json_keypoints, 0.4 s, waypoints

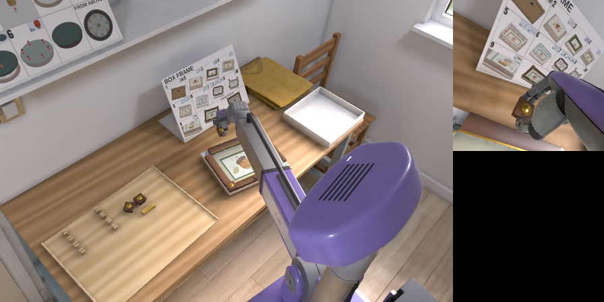R 852 -283 101, 0 0 -100, 96 -27 0, 33, tips 15 22 122, 24 69 124, 7 70 123, -8 28 64, -16 31 56. Base. Camera -173 553 1390, 52 -44 -73, -60 -80 6
{"arm": {"points": [852.1, -283.1, 221.5, 826.3, -275.9, 101.5, 877.3, -290.3, 101.4], "thumb": [15.4, 21.8, 122.0], "index": [24.4, 69.3, 123.6], "middle": [6.8, 70.3, 122.8], "ring": [-7.6, 28.2, 64.3], "little": [-16.5, 31.2, 56.3]}, "base": [0.0, 0.0, 0.000]}

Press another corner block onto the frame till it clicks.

{"arm": {"points": [813.2, -404.8, 220.7, 794.5, -401.2, 100.7, 832.6, -407.2, 100.7], "thumb": [17.9, 40.8, 116.9], "index": [22.8, 57.7, 121.5], "middle": [6.4, 63.0, 120.7], "ring": [-7.8, 28.2, 62.7], "little": [-15.8, 31.3, 57.3]}}
